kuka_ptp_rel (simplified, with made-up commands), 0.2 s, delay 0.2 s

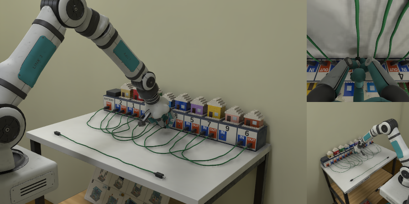R joints 2 32 100 6 14 -44, 747 -20 30, 56 0 -83, 67 59 45, 17, tips 0 14 126, -14 8 107, 9 7 144, 16 -19 81, -9 -6 143. Torso joints 541. Base. Camera -357 -831 504, 76 60 -27, 62 -78 2

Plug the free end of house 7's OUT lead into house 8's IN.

PTP_REL {A1 -0.05, A2 0.92, A3 -1.66, A4 -0.35, A5 0.73, A6 0.39}
GRIP(23.3)
